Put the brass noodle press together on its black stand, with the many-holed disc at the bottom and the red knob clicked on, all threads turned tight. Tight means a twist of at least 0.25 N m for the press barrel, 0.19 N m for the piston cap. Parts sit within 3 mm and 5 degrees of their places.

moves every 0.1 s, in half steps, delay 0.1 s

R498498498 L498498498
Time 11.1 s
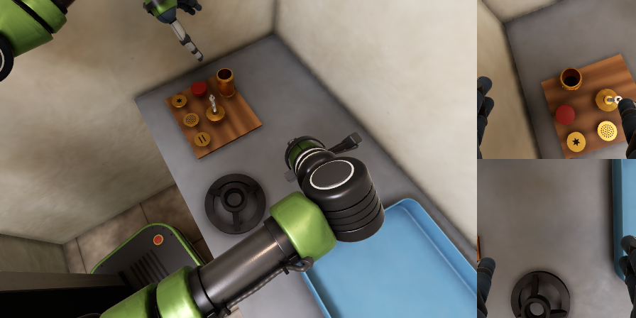C565 R531624300525594524552508415126t500425646i512574647m488574647e453575225 L464616396548586520513516402126t500575645i512426647m488426647e385567331

B495500500
B482500500
B470500500
B466500500
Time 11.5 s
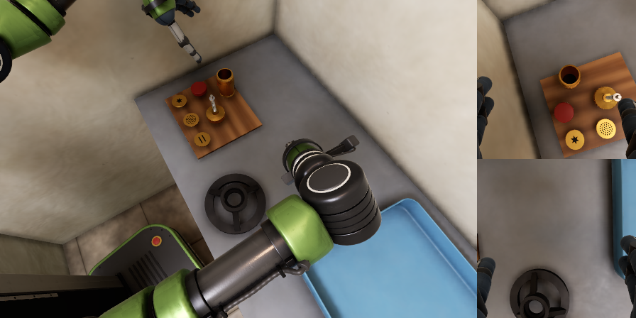C565 R529625298525594523552507415126t500425646i512574647m488574647e451576223 L462617394547586519513515402126t500575645i512426647m488426647e383567329

B475500500
hold
hold
hold
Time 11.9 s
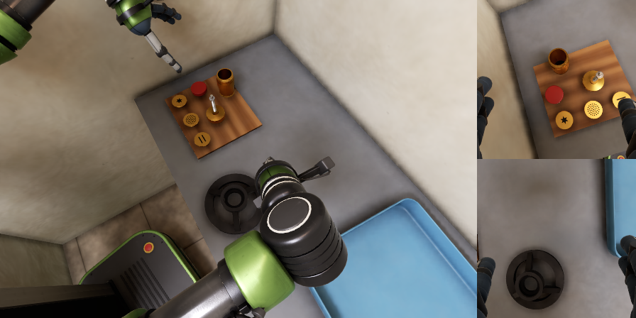C565 R519622290526594524552508415126t500425646i512574647m488574647e444575216 L452615385548585520513516402126t500575645i512426647m488426647e376567323

hold
hold
hold
hold
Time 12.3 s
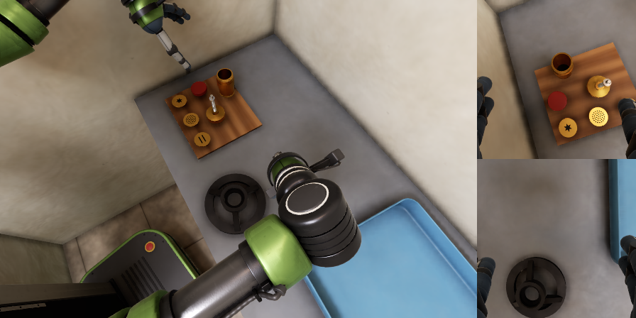C565 R523625293525594523552508415126t500425646i512574647m488574647e444575217 L456617389547586519513515402126t500575645i512426647m488426647e377567323

hold
hold
hold
hold
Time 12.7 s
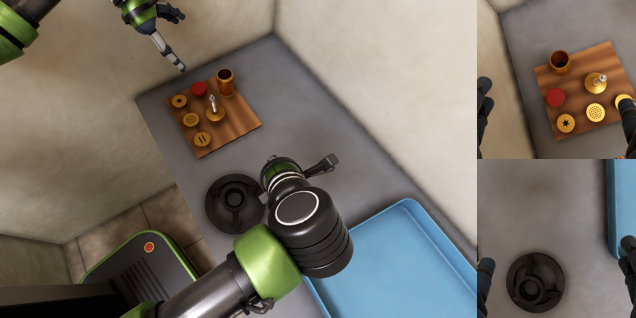C565 R521624292525594524552508415126t500425646i512574647m488574647e444575216 L454616387547586520513515402126t500575645i512426647m488426647e376567323

hold
R497500496 L497500496
R495510495e502514500 L495510495e502512502
R497526496e504530503 L495526495e502528502
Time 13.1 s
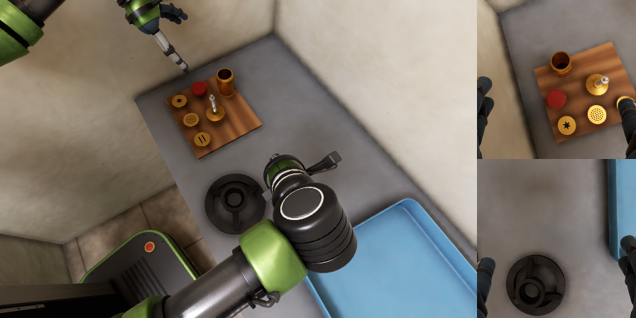C565 R522625292525594524552508415126t500425646i512574647m488574647e444576216 L455617388547586520513515402126t500575645i512426647m488426647e376567323

R498546498e504544503 L498546498e503544504
R500562500e504550503 L500560500e503548504
R500564500e504550503 L502564500e504550503
R500556500e502550502 L500556500e502550502
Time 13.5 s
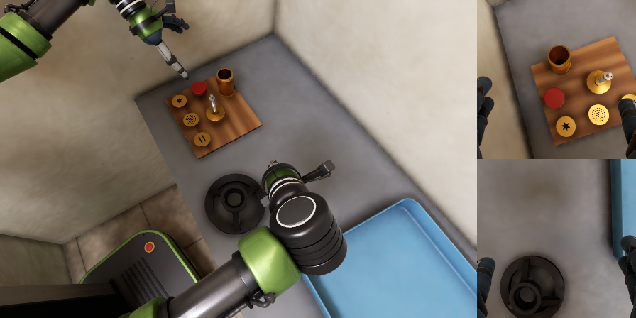C565 R521633292525594524552508415126t500425646i512574647m488574647e444582216 L455625387547586519513515402126t500575645i512426647m488426647e376573323

R498548498e502550502 L498550498e502550502
R498546498e502550502 L496546497e502550502
R496548497e502550502 L496548497e502550502
R498548498e504550503 L498548498e502550502
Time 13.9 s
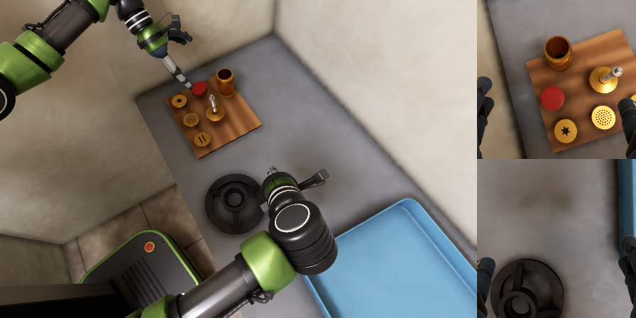C565 R521643292525594524552508415126t500425646i512574647m488574647e444593216 L455636387547586520513515402126t500575645i512426647m488426647e376585323

R498542500e504550503 L500540498e502550502
R500528500e504542503 L500526498e504540503
hold
R498500498
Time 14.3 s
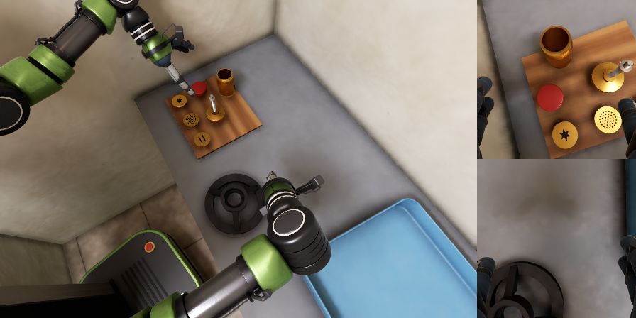C565 R522649292525594524552508415126t500425646i512574647m488574647e444601216 L455641388547586520513515402126t500575645i512426647m488426647e376592323

hold
hold
hold
L498500500
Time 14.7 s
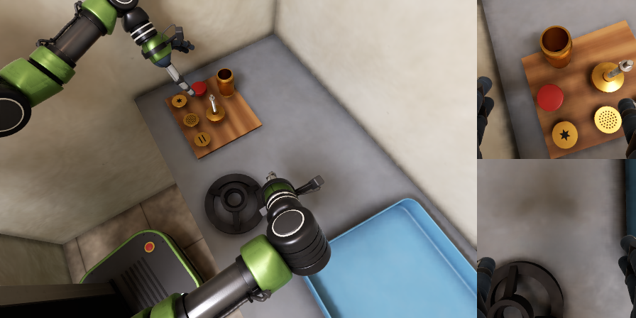C565 R521649292525594524552508415126t500425646i512574647m488574647e444601216 L455641387547586520513515402126t500575645i512426647m488426647e376592323

hold
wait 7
R502498498 Lt500499500i500501500m500501500
R511496495502504498500 L497502490t500491500i500509500m500509500
R526494489505510495500 L496508481t500488500i500512500m500512500
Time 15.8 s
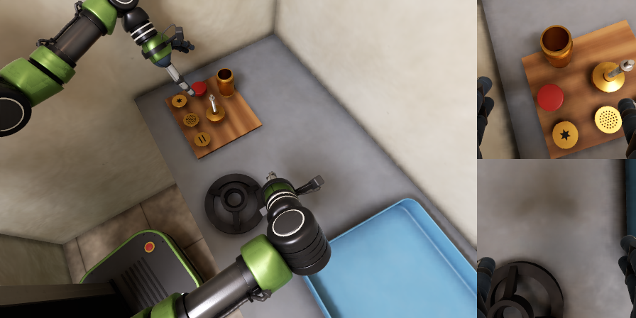C565 R521649292525594524552508415126t500425646i512574647m488574647e444601216 L455641388547586520513515402126t500575645i512426647m488426647e376592323

R549490480507520491500 L496514471500498500500t500489500i500511500m500511500
R575482468512530485500 L494516467498496502500t500489500i500511500m500511500
R603474451515542480500 L495516465495488505500t500489500i500511500m500511500
R622468435518548474500 L494516467491480509500t500489500i500511500m500511500
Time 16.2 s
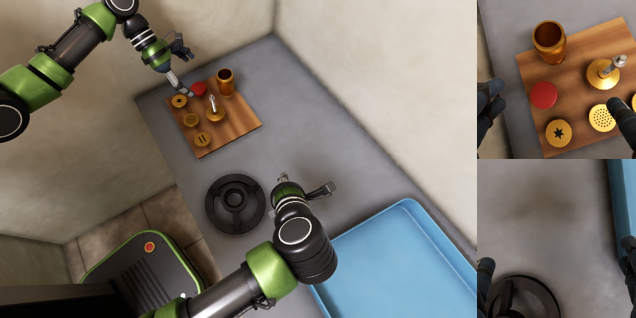C565 R529647289532592524543509410126t500425646i512574647m488574647e444600216 L454643384547586520513515402104t500561646i512440647m488440647e375594320

R625464422518552472500 L496516467487474510500t500489500i500511500m500511500
R618462415516550472500 L496516467484470512500t500489497i500511496m500511496
R602464417513546476500 L496516467484466514500t500489492i500511491m500511491
R585468424511538477500 L496516469482462516500t500488486i500513485m500513485
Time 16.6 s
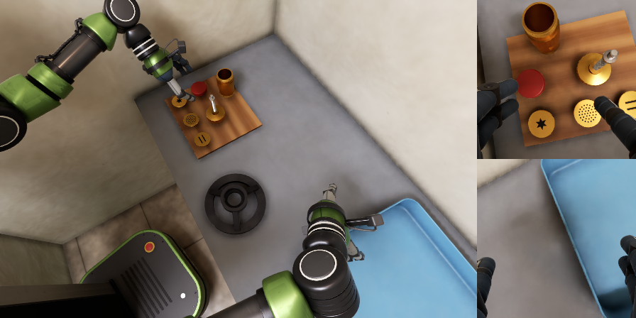C565 R551642277551583521517514403126t500425646i512574647m488574647e446600213 L453647378539590520526510404075t500547645i512455646m488455646e374595316

R565472436509532481500 L496516471482460518500t500491495i500503500m500503500
R550478446506524485500 L496518471482460518500t500482494i500512497m500512497
R533484462505518491500 L495520473482460518500t500497495i500502496m500502496
R520488472503512494500 L497520473482460516500t500488494i500511494m500511494
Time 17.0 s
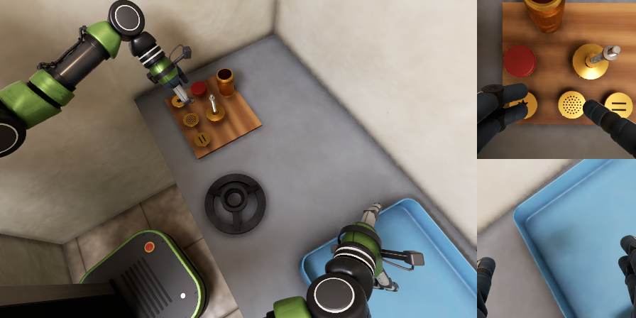C565 R564637265564576514499519402126t500425646i512574647m488574647e446600212 L453650373525595517547503412049t500532636i512466639m488466639e374596313

R508494487 L497522477482462516500t500506497i500496497m500496497
R503496494500502498500 L497522477482464514500t500506498i500497497m500497497
L496522481484468514500
L496522483486470512500
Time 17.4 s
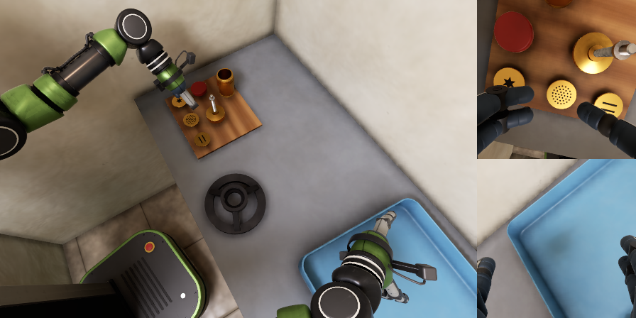C565 R567635262567574512495521402126t500425646i512574647m488574647e447600211 L452654368511599509568500427045t500532630i512469632m488469632e375596312

L498522486489472511500
L498524488489474511500
L497524492491480509500
L499526496491484507500
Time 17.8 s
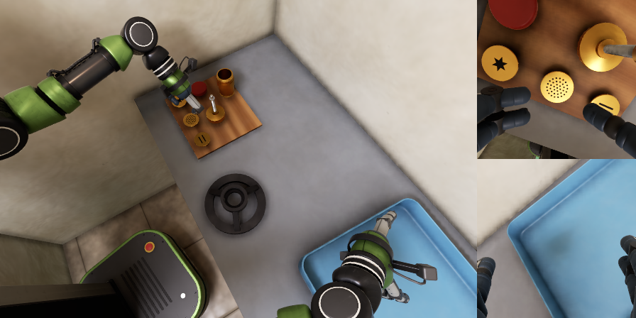C565 R567635262567574512495521402126t500425646i512574647m488574647e447600211 L452658366503600504578500438048t500533629i512468631m488468631e376596313

L498524498496490503500
L498522498
hold
hold
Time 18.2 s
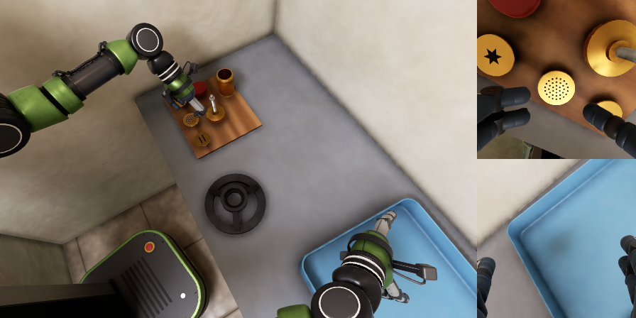C565 R567635262567574512495521402126t500425646i512574647m488574647e447600211 L452663365500600500583500444048t500533629i512468631m488468631e377595314

L498500500
hold
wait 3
R496496497 L496498497
R494496497
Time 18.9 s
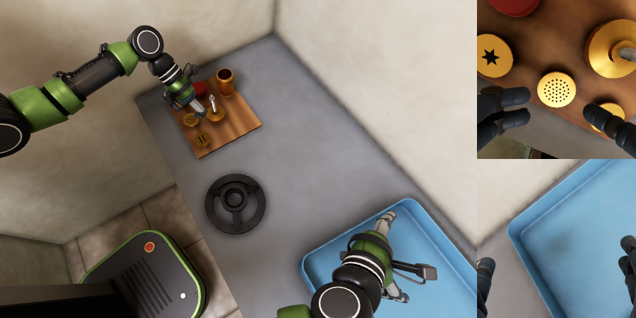C565 R567635262567574512495521402126t500425646i512574647m488574647e447600211 L452664366500600500583500444048t500533629i512468631m488468631e377595314

hold
hold
hold
L498508498
L498518498
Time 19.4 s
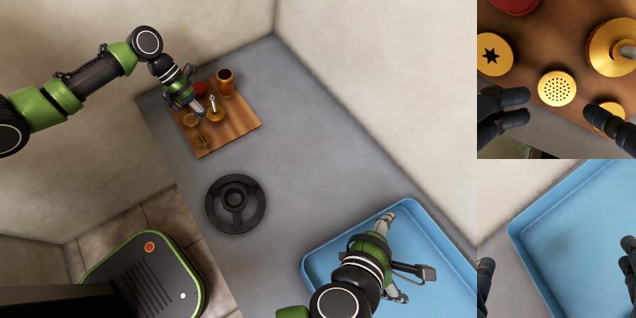C565 R567635261567574512495521402126t500425646i512574647m488574647e446601211 L451664365500600500583500444048t500533629i512468631m488468631e377595313

L496534497
L496544497
L498542498
L498532500
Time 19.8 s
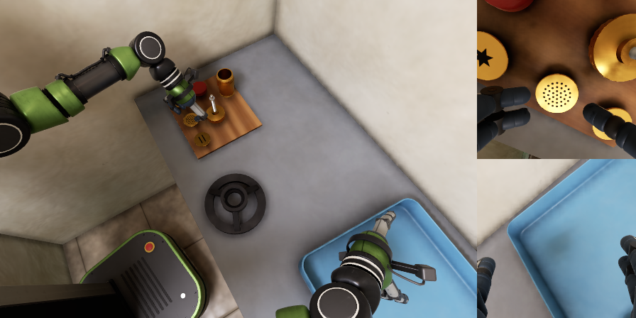C565 R567635261567574512495521402126t500425646i512574647m488574647e446601211 L451669365500600500583500444048t500533629i512468631m488468631e377595314

L498518500
hold
hold
hold
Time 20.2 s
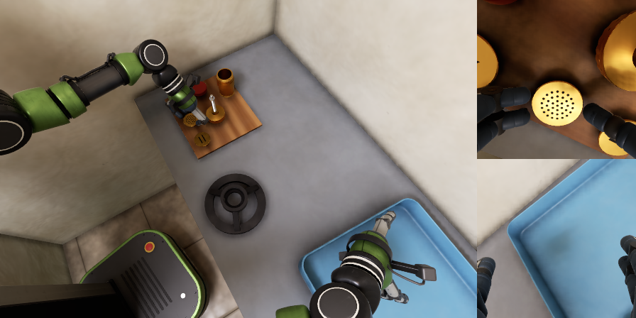C565 R567635261567574512495521402126t500425646i512574647m488574647e446601211 L451673365500600500583500444048t500533629i512468631m488468631e378595315

L500500498t500496500i500504500m500504500
Lt500495500
Lt500497499i500502499m500502499
Lt500497500i500503500m500503500
Lt500495500i500505500m500505500
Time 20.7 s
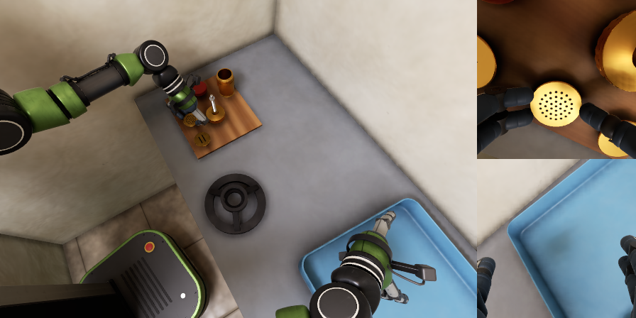C565 R567635261567574512495521402126t500425646i512574647m488574647e446601211 L451673365500600500583500444041t500530629i512471630m488471630e378594315

hold
L498500500t500499500i500501500m500501500
Lt500499499i500501499m500501499
hold
Lt500496499i500503499m500503499
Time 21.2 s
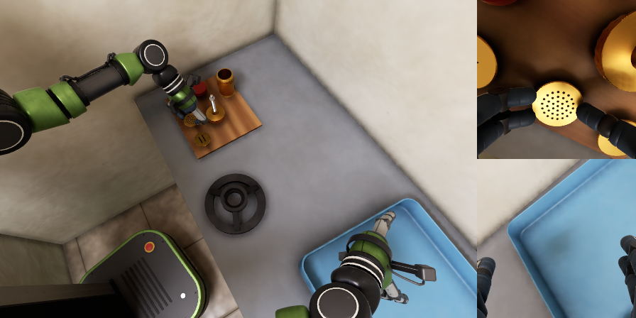C565 R567635261567574512495521402126t500425646i512574647m488574647e446601211 L451673365500600500583500444037t500527629i512473631m488473631e378594315

L498500500
L498498500
hold
L498494500
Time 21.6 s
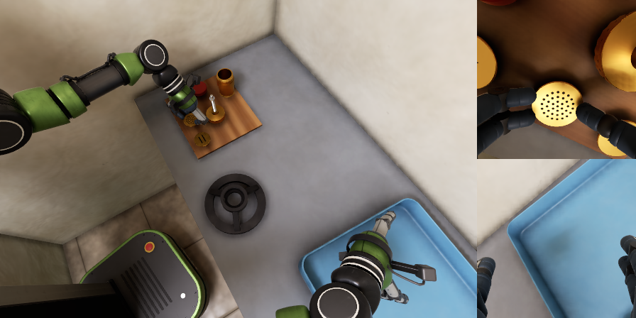C565 R567635261567574512495521402126t500425646i512574647m488574647e446601211 L451673365500600500583500444036t500527629i512473631m488473630e378594315

L498486498
L499472496
L507454481
L519438462500504500500
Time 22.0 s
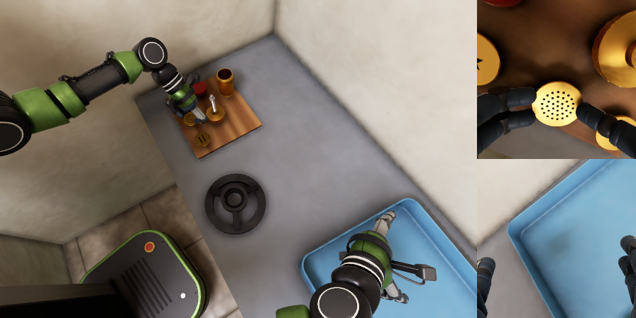C565 R567635262567574512495521402126t500425646i512574647m488574647e446601211 L452669364500600500583500444036t500527629i512474631m488473631e378595314

L538436428498510500500
L551444402498514500500
L562456381500518500500
L567464372500522500500
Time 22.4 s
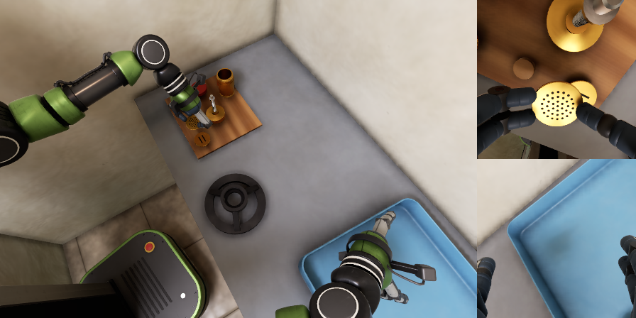C565 R567635261567574512495521402126t500425646i512574647m488574647e446601211 L458660352500600500580500439036t500527629i512474631m488473631e377596309

L570466370500524500500
L570468370498524500500
L570468370498524500500
L570470370498524500500
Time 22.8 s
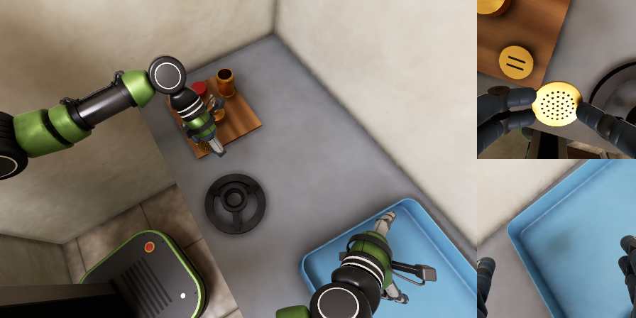C565 R567635261567574512495521402126t500425646i512574647m488574647e446601211 L472654327499600500569501428036t500527629i512474631m488473631e382596302

L567470372498522498500
L563474377498520498500
L555480392500514498500
L544490415500510500500
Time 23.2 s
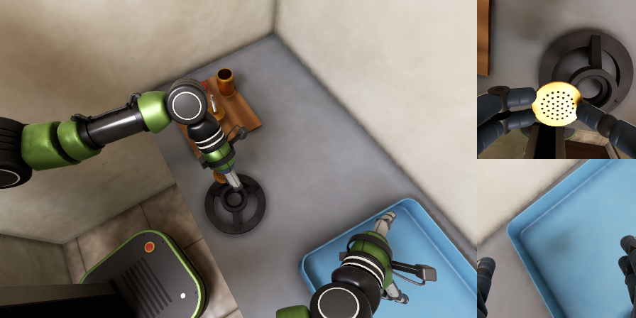C565 R567635261567574512495521402126t500425646i512574647m488574647e446601211 L483650308500600500560500420036t500527629i512474631m488473631e388595298

L527502445
L512512471
L504512488
hold
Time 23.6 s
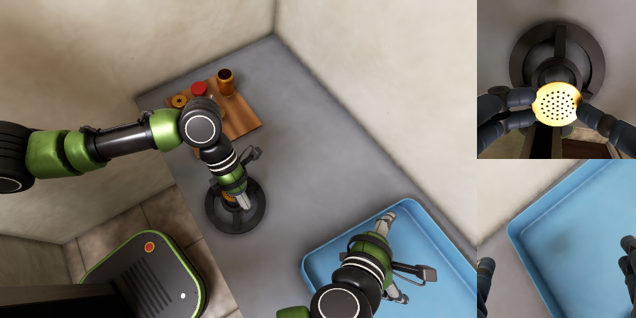C565 R567635261567574512495521402126t500425646i512574647m488574647e446601211 L488651298499600500558501418036t500527629i512474631m488473631e393593295

L498500500
hold
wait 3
L496498501
hold
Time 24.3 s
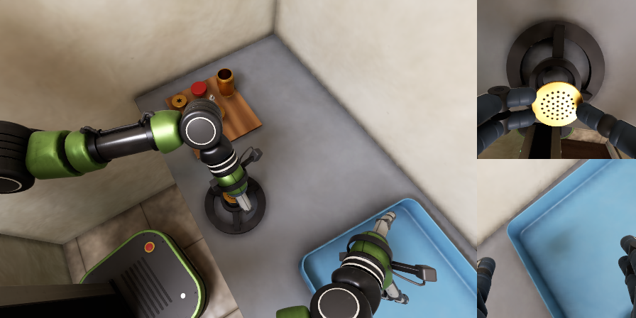C565 R567635261567574512495521402126t500425646i512574647m488574647e446601211 L488651298500600500558500418036t500527629i512474631m488473631e393593295

hold
hold
L496510501
L496526501
L496544503
